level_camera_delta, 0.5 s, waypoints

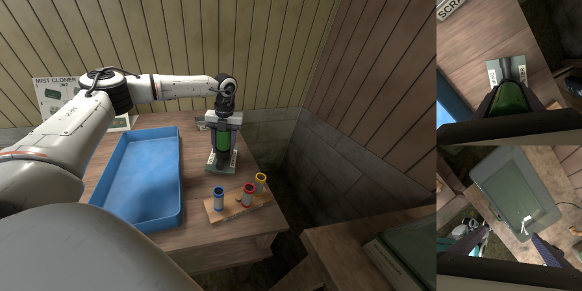R 466 138 -93, 0 100 0, 82 0 -58, 128. L 20 395 469, 0 100 -1, 98 0 -20, 60. Base. Head 35 38. Camera 1321, 0 62 79, 100 0 0

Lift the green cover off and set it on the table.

R500500499500500500500 L495496526500420499490 B500500500
